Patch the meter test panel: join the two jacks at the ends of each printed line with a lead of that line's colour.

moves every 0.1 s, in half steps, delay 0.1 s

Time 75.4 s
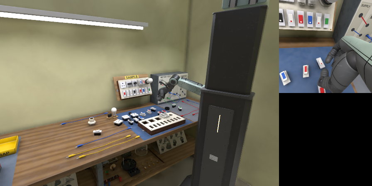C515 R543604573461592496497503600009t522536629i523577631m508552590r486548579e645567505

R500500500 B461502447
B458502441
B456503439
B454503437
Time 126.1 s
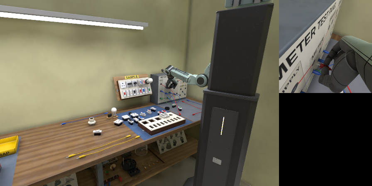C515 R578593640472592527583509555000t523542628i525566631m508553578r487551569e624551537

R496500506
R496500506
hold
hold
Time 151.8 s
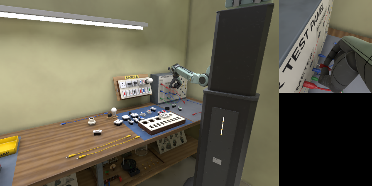C515 R589593645460589523585526546000t523541629i525566631m508554577r487551568e631551541

R500500500
R498502502500494500500
R494504508500484498500
R494506510498482498500
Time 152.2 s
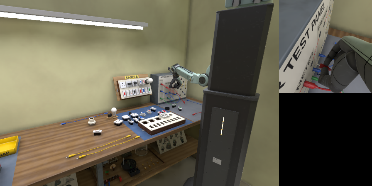C515 R589594645460589522583526549000t524541629i525566631m508554578r487550569e631551541

R494502510
R496500508
R494500506
R496500504
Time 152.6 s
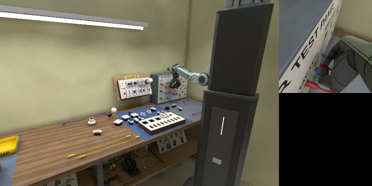C515 R588595647459589518580526553000t523541629i525566631m508554578r487550570e630550543

hold
hold
R498496502506502504500t500506497i501493496m500499501r500500501
R498494500512504507500t501510495i502490494
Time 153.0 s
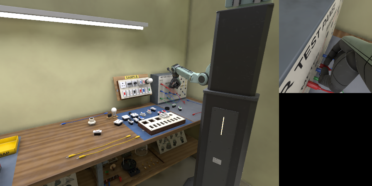C515 R587595648459589519581526553000t523541629i525566631m508554578r487550570e630550543

R498494500510504508500t502513494i503487492m500500499r500501499
R498496504m500501498r500501498
R496498506m500501498
R494498508t502515492i503485490r500500499
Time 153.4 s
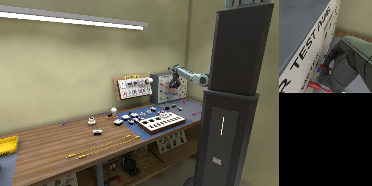C515 R587594648456586525581526553000t523542629i525565631m508554577r487551569e632552541

R494498508t503518491i504483488m500500499
R494498508t503520489i504481486
Rt503522488i504479485
Rt504524486i505477483
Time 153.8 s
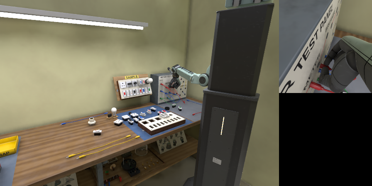C515 R586594649456586525581526553000t523542629i525566631m508554576r487551568e631551541

Rr500501499
hold
R496496508
R493494512
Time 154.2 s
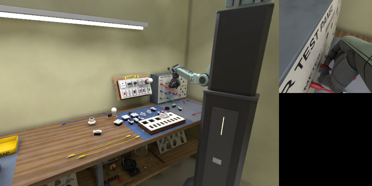C515 R586594649456586525581526553000t523542629i525566631m508554576r487552567e631551541

R489492515
R489494517
R489494515
R489494513
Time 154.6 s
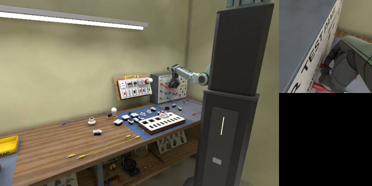C515 R585593650456586525581526553000t522543629i525566631m508554576r487552567e630550543

R489496515
R489494515
R491494514
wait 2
R496498508t502513493i503487492
R500500502t501500500i500499500
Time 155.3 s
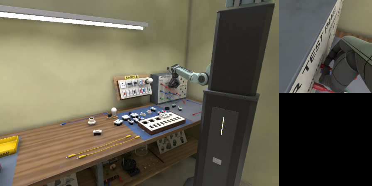C515 R585593650456586525581526553000t521543628i525566631m508554576r487552567e630550543

R500500500t500499500i500501500
R500502498t500499500
R502504496t500499500i500501500
R506500494t500501500i500499500
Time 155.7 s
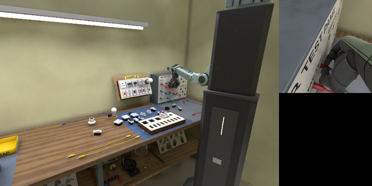C515 R585593650456586525581526553000t521541629i524567632m508554576r487552567e630550542

R517486483t500497500i500503500
R531472471t500493500i499509499m500499504r500498504
R554466460500504498500i499510499m500498508r500498506
R574478455500508496500t500497500i499505499m500498509r500499506
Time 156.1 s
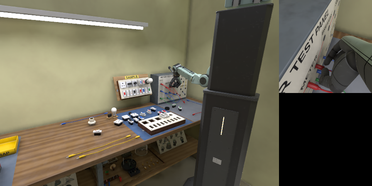C515 R590589646456586526581526553008t522536629i524574631m508553578r487551570e635555537

R585518470502516492500t501501500m500500507r500499507
R588560492501524488500m500501505r500499506
R586584506499528486500m500501504r500498505
R585592512499530484500t500501500r500499502
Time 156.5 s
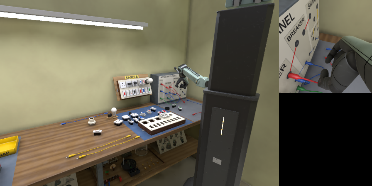C515 R609596641466588532589520541010t522536629i523577631m508552588r487549578e641559531

R581596512501528484500
R575596515499526486500
R551586518500520490500
R527570519500512494500
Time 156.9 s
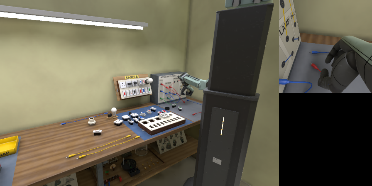C515 R625614643480591536596511524009t522536629i523577631m508553589r487548579e642558533

R511542512
hold
hold
hold
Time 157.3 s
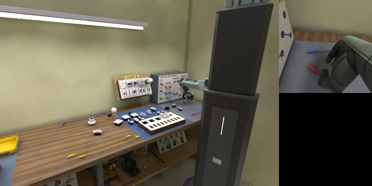C515 R629624646485592537598509519009t522536629i523577631m508553589r487548579e641556537

hold
hold
R493512520506496492500t500499500i500501500
R490526538509492484500
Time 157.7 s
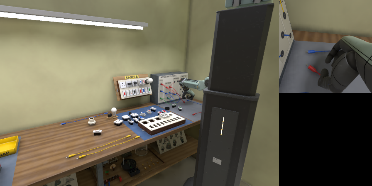C515 R629624646485592537598509519009t522536629i523577631m508553589r487548579e641556537

R490534536507492486500
R493540528504494490500
R495540518504496494500
R496534510
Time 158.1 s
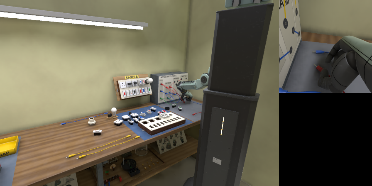C515 R627632653492591540597498525010t522536629i523578631m508553589r487548579e636550546

R500526502
R500512502
hold
Rt500499501
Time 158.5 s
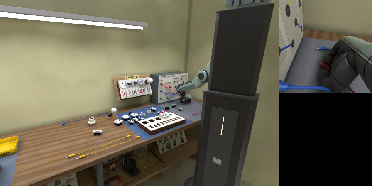C515 R627637655492591542597497526010t522536628i523578631m508553589r487548579e633545551

Rt500502501i500497500
Rt500504501i501495500
Ri501495500
R502504498i501495500
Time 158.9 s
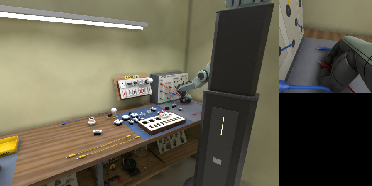C515 R627637655492591541597497526006t523538628i524574631m508553589r487548579e633545551

Ri500495500
Rt499501500i500495500
Rt499498500i500499500
Rt500501499i501498498m500500499r500500499
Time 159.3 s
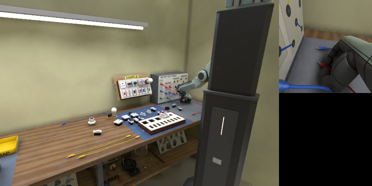C515 R627637655492591542597497526002t523539628i524569631m508553589r487548579e633545551

Rt500505498i501496497m500499496r500500497
Rt500506498i501494497r500500496
Rm500500496
Rt500506498i501494498m500500496r500500497
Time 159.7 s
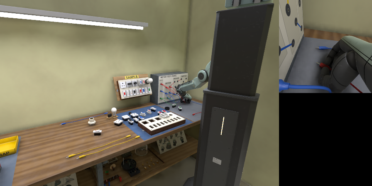C515 R627637655492591541597497525000t523541627i525567630m508552586r487548576e633545551

Rm500500496r500500497
Rt500507499m500500496r500500497
Ri501494497m500500496r500501497
R502494500m500500496r500501497
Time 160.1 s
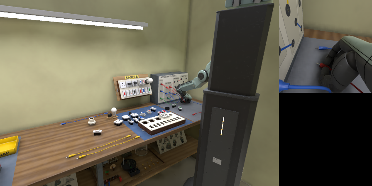C515 R627637655492591542597497525000t523541628i525567630m508552581r487548572e633545552

R500476498500498500500
R498458498500496500500t501504498i501495498m500501498r500501497
R500450494500494500500t501503498i501496498
R498444490500492502500m500502499r500502498
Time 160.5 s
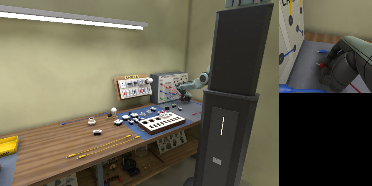C515 R626631655491591541596497527000t522542628i525567631m508553577r487550569e635549547

R497442488500492502500t501504498i501495497m500501499
R497442488500492502500t501505498
R493436486498490502500t501506498i501494497
R487422479498488502500t501507498i501493497
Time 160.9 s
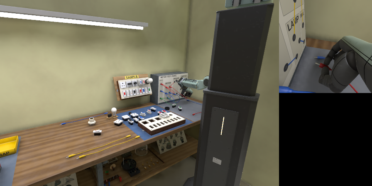C515 R625616651487591540594499534000t523542628i525567630m508554576r487552567e640556536

R481412473498488502500t501507497
R473402471498486502500i501492496
R461392476498482502500
R450398492498482500500
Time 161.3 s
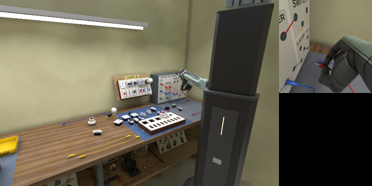C515 R620597646482591538590500543000t523542628i525567631m508554576r487552567e641559531

R441410517498482498500
R443444535498484498500
R456480544
R473500531
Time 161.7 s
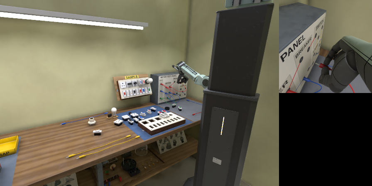C515 R607581651479592534584500554000t523542628i525567631m508554576r487552567e635554539

R491500512500498500500
hold
Rt501505498i500495497
Rt501503499i500496498r500500501
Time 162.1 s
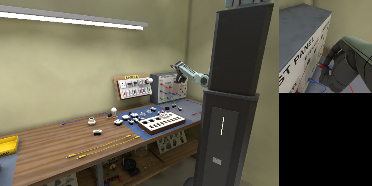C515 R606581653478592533584500555000t523542628i525567631m508554576r487552567e634553540

Rm500500502
Rm500499502r500499502
hold
R498498502
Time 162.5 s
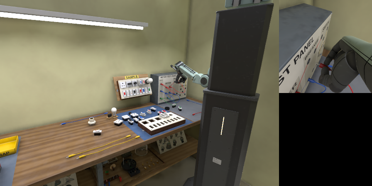C515 R606582653478592533584500555000t523542629i525567631m508553578r487551569e634553540

R492498506498498500500
R489498513498498498500
R489500515498498498500
R489500515
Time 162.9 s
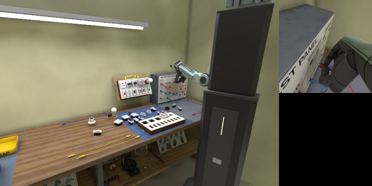C515 R605581655479592532583500555000t523542629i525567631m508553578r487551569e633551542

R492498510
R494498506
R496500506
R496500506
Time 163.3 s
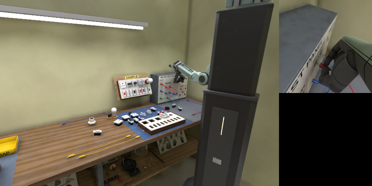C515 R603581657479592532583500556000t523542629i525567631m508553578r487551569e631549545

hold
hold
Rt501504498m500500501
Rm500501500
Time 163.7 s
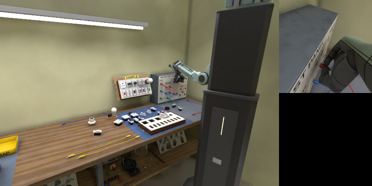C515 R603581658479592532583500556000t523542629i525567631m508553578r487551569e631549545

R500500500502500502500t502505498i501495497m500500501
R500500502508500506500t502509496i502491495
R500498502512502507500t502512495i502489494m500500499
R498498502t502514493i502487492r500501499
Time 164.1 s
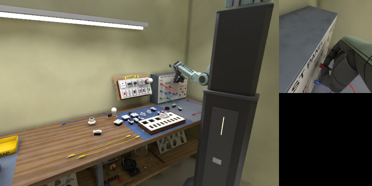C515 R603581658476590536583500556000t523542629i525567631m508553579r487551569e632550544

R496498504i503486492m500501498
R494496508502500502500i503487492r500501498
R492494510t503516491i504485490m500500499
R492494510t504519489i504482488
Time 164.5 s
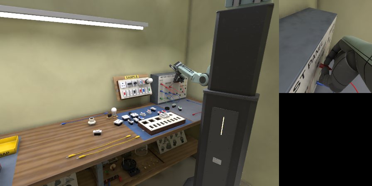C515 R602581659475589538584500555000t522543629i526567632m508554577r487552568e633551543

R488494511t505521488i504480486
R487496515t505523486i505478484
R485496517t505524485i505477483
R487496513
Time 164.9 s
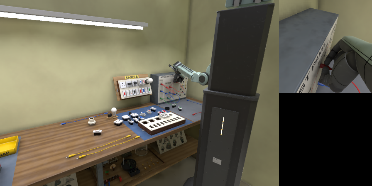C515 R601581660475589538584500555000t521543628i524567631m508554576r487552567e632550544

R487496513t504523486
hold
R489494513
hold
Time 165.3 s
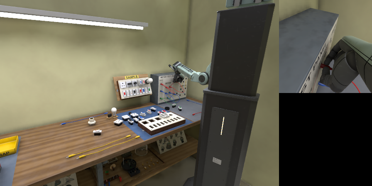C515 R601581660475589538584500555000t520543628i524567632m508554576r487552567e631549545

hold
R494498506t503515492i503485490
R500500502t501503499i501497499
R500500502t499500500i499500500
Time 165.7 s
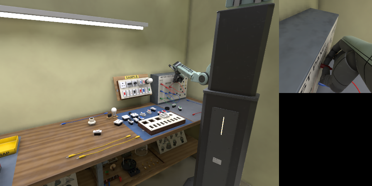C515 R601581660475589538584500555000t521543628i526567632m508554576r487552567e631549545

R500500500t499499500i498501500
R502502498t500498500
R504500494t501500500i500499500
R513488481t500498500i500502500
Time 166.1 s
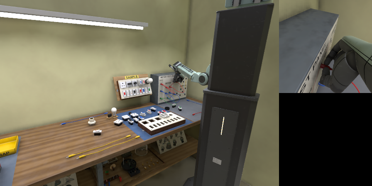C515 R601581660475589538583500555001t520542628i524569632m508554576r487552567e632550544

R527474467500502500500t500494500i499507499m500499503r500499502
R548468446500510500500t501493500i499509498m500499507r500497507
R565472431498520500500t502496500i500506499m500498509r500497508
R583498430498534500500t502500500i500502499m499500507r500498508
